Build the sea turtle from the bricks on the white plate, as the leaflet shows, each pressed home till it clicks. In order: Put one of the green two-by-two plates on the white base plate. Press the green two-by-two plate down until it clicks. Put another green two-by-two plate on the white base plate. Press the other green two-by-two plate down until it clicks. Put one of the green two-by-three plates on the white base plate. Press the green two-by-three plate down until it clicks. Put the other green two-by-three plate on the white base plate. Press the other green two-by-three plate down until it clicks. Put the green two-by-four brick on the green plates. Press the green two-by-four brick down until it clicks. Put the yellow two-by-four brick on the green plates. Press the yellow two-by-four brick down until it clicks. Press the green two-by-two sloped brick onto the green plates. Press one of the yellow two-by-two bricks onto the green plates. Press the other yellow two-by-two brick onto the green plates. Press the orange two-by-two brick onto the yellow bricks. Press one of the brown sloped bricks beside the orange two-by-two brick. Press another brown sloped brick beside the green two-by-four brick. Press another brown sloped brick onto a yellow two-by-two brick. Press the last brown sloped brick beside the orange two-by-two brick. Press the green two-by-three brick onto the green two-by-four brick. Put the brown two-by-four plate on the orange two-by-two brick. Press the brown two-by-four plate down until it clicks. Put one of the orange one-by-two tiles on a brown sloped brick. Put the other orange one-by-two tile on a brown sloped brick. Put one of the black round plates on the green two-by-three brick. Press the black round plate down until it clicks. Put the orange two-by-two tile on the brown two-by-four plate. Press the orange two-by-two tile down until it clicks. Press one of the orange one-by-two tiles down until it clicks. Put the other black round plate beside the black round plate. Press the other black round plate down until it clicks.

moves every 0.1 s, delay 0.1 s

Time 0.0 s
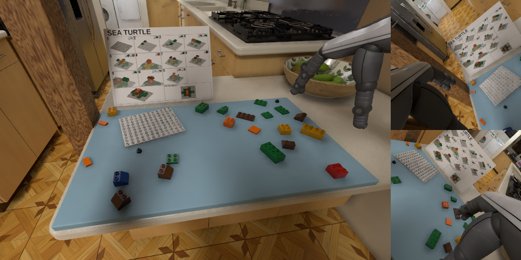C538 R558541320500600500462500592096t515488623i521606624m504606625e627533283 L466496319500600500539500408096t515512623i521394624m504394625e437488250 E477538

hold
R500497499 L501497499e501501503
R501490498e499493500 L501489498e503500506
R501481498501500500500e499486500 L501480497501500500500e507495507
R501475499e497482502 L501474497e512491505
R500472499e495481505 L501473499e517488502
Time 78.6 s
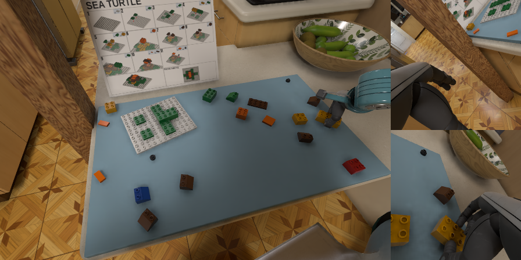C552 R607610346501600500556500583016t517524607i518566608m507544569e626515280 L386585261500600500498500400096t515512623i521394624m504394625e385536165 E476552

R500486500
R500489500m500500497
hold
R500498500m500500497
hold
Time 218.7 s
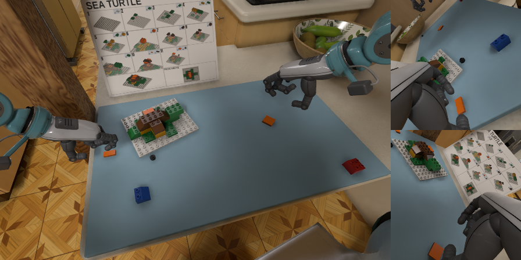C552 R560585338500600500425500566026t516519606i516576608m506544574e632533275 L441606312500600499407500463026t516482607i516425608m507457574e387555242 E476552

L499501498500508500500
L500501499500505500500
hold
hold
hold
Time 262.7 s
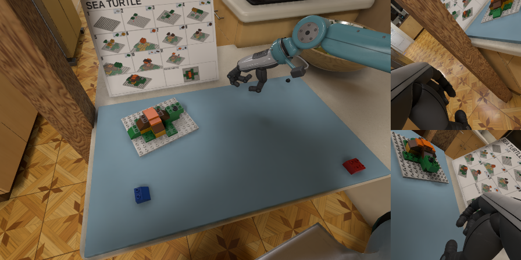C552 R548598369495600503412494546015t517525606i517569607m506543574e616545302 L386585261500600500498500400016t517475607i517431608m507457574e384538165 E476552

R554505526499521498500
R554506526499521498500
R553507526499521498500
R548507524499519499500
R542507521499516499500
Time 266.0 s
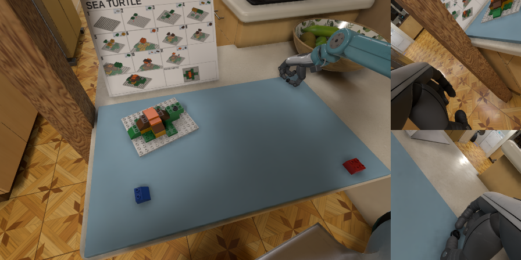C552 R592616398500600500453500588007t518531606i518562607m506543574e609551308 L386585261500600500498500400016t517475607i517431608m507457574e384538165 E476552

Rt500503500i500496500
Rt500503500i500496500
Rt500499500i500499500
Rt500501499i500498499m500501499
Rt500502498i500497498m500500497
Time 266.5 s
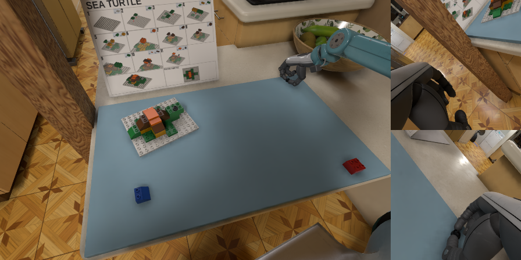C552 R592615398500600500453500588004t518533607i518560608m506543574e609551308 L386585261500600500498500400016t517475607i517431608m507457574e384538166 E476552

R501499499
R500495499t501503499i501496499m500500497
R500489500m500500497
R500484501m500500497
R500484501t500504498i501495498m500500497
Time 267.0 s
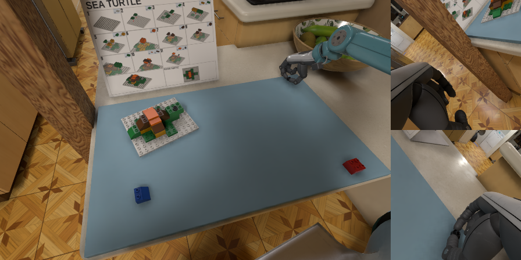C552 R592613397501600500453500588003t518533606i519560608m506543570e610550308 L386585261500600500498500400016t517475607i517431608m507457574e384538165 E476552

R500486500m500500497
R500491500
Rm500500497
hold
hold
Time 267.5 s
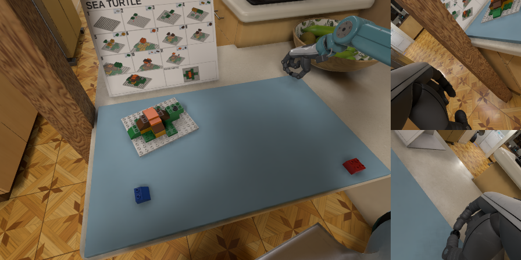C552 R592608397501600500453500588003t518533606i519559608m506543565e611548307 L386585261500600500498500400016t517475607i517431608m507457574e384538165 E476552

R492494496500497500500m500501498
R482487492500494500500
R468485486500489500500
R456487481501484501500
R447489478501481501500e503494498
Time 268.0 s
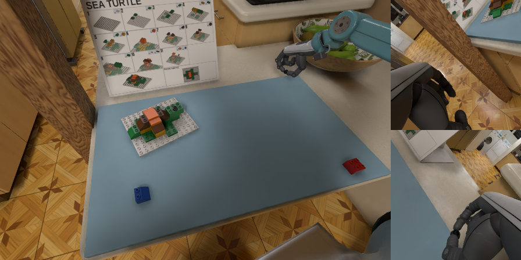C552 R582603393501600500443500582004t518533606i519559608m506544563e612547306 L386585261500600500498500400016t517475607i517431608m507457574e384538165 E476552

R445491476500481500500
R443492475500481500500
R443494475500480501500
R444495476501480501500
R443496476501480501500
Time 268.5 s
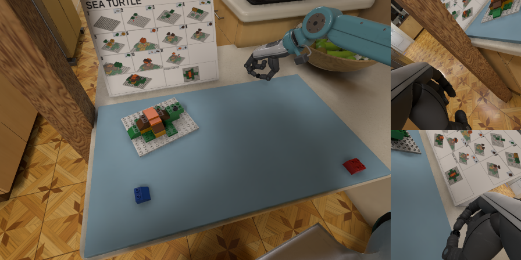C552 R553598381500600502418499557004t518533606i519559608m506544563e612546306 L386585261500600500498500400016t517475607i517431608m507457574e384538165 E476552

R443497475500480501500e482502514
R443497475500480501500e479502516
R443497476500480501500e475503517
R444499476500480501500
R445499477501481501500
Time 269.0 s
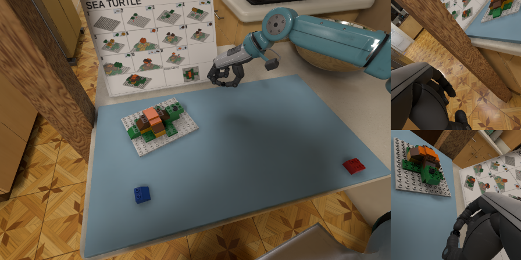C552 R520597366497600503402497520004t518533606i519559608m506544563e598548316 L386585261500600500498500400016t517475607i517431608m507457574e384538165 E476552

R448500477501482501500
R452500479500483501500
R457501482500485501500e468503512
R462502484500487501500e471501510
R467502486500489501500
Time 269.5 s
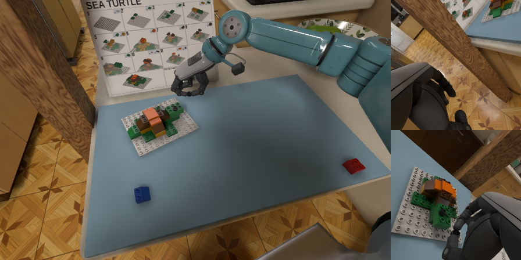C552 R497597357496600503400496492004t518533606i519559608m506544563e585551322 L386585261500600500498500400016t517475607i517431608m507457574e384538166 E476552

R474504489500491501500
R481505492500493501500
R490507496500496500500
R496508499
R499506500
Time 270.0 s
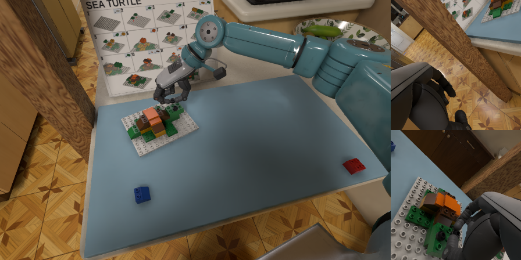C552 R486600352495600502402495479004t518533606i519559608m506544563e574552325 L386585261500600500498500400016t517475607i517431608m507457574e384538165 E476552

R500503500
hold
hold
hold
R501501501501500501500
R501502502502500501500
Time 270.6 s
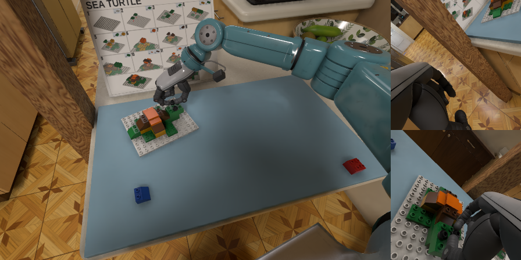C552 R486601352494600502402495480004t518533606i519559608m506544563e574553325 L386585261500600500498500400016t517475607i517431608m507457574e384538165 E476552

R500503502
R499503501
R499503500
R500502500
R501502499
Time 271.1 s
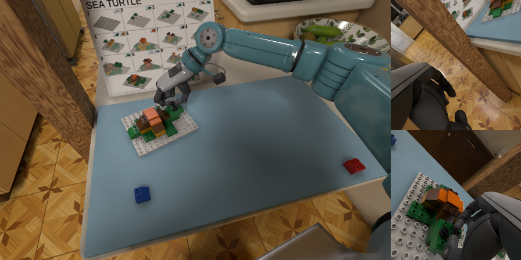C552 R486602353494600504402495480004t518533606i519559608m506544563e574554324 L386585261500600500498500400016t517475607i517431608m507457574e384538165 E476552

hold
R500502500
R500503500t500503499i500495497m500501500
hold
R501503499
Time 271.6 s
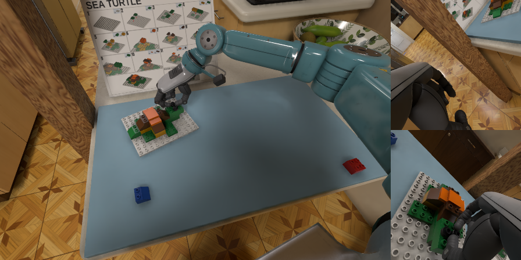C552 R486603353494600504402494480004t518533606i518559608m506545563e574554324 L386585261500600500498500400016t517475607i517431608m507457574e384538165 E476552

hold
hold
R500501500t500502500i500497499
R501500500t501500500i500499500
Rt500499500i500501500
Rt500498501i500502500
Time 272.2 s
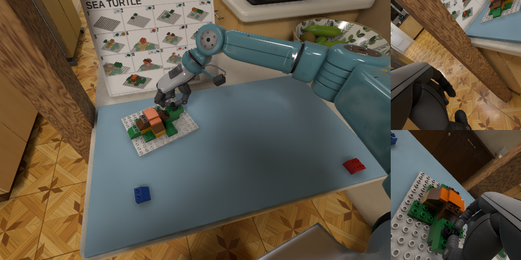C552 R486603353494600504402495480004t518533606i518560608m506545563e574554324 L386585261500600500498500400016t517475607i517431608m507457574e384538165 E476552

Rt500497500i500503500
Rt500496501i500503500
Rt499493499i499507499m500499504
Rt499491500i499506500m500498507
Rt499492500m500498507
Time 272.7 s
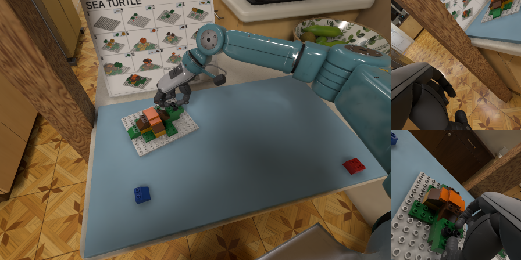C552 R487603353494600504402495480013t517527606i518566607m506545565e575554324 L386585261500600500498500400016t517475607i517431608m507457574e384538165 E476552

Rt500496501m500500506
R499499500m500500505
R496493500499500502500
R493487499498500503500t500502499i500498499m500500501
R488490498496500505500t500505498i501496498m500500497
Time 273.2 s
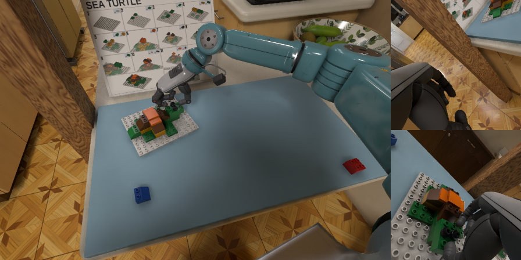C552 R486601353492600503402493480019t517522607i517568608m506543574e574554324 L386585261500600500498500400016t517475607i517431608m507457574e384538165 E476552

R486498498495500506500t500502500i500501500m500500501
R490504498t500501501i500502501
R496505499t500500501
R500506500 L500500500
R501508500499500500500
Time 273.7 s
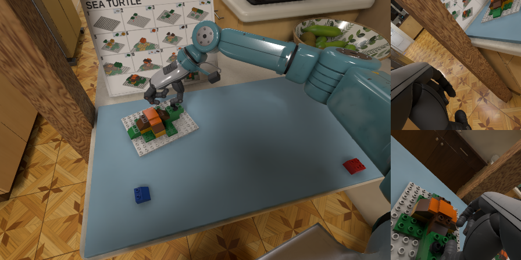C552 R481600352486599498403486480015t517525606i517568608m506543574e571556324 L386585261500600500498500400016t517475607i517431608m507457574e384538165 E476552

R501508500
R501508499
R501508499t500499502
R501508499
Rt500498503
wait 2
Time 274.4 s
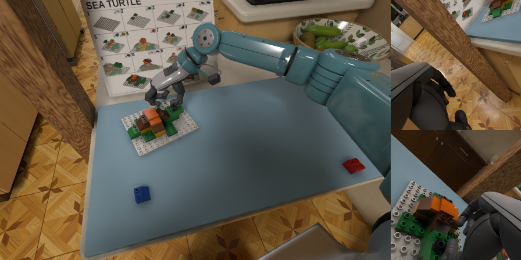C552 R481601352486599498403486480014t517527605i517569608m506543575e571557324 L386585261500600500498500400016t517475607i517431608m507457574e384538166 E476552

R500504500t500491505i499505500
R499498501500500500500t497486505i498511501
R500488501t498478511i498516510e502491502
R504477501500500500500t498470514i499516516e504485502
R512465502500500498500t500483512
R520461504501500495500t500497507i500504506
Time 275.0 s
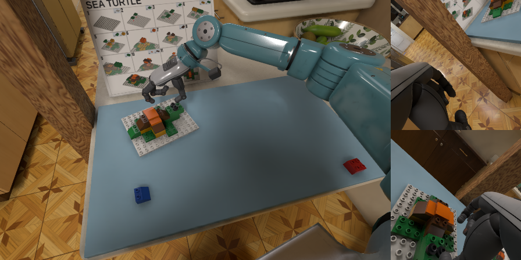C552 R481596352487599498403486480044t515506617i515585618m506543575e572553325 L386585261500600500498500400016t517475607i517431608m507457574e384538165 E476552

R525468505501500493500t501506502
R526479506501500492500t501506501
R521489504501500493500
R515496503501500495500t500501500
Rt499501500
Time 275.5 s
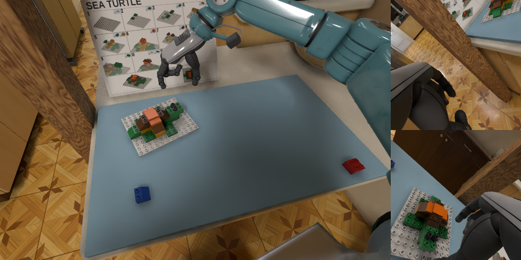C552 R493582354498600500402498480048t516504624i515590624m506543575e577545325 L386585261500600500498500400016t517475607i517431608m507457574e384538166 E476552

R503501501
hold
hold
hold
hold
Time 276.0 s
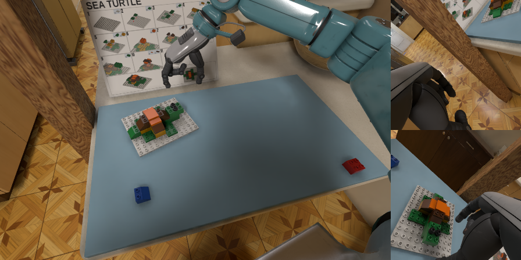C552 R495582355500600500402500480047t515504624i515589624m506543575e578544325 L386585261500600500498500400016t517475607i517431608m507457574e384538166 E476552

hold
hold
hold
hold
hold
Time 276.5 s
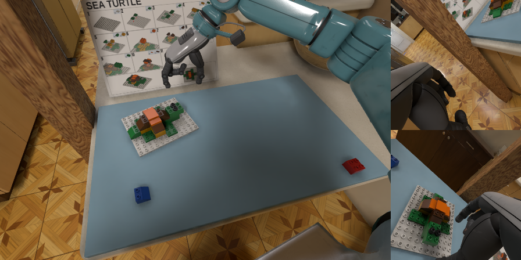C552 R495582355500600500402500480047t515504624i515589624m506543575e578544325 L386585261500600500498500400016t517475607i517431608m507457574e384538166 E476552

done
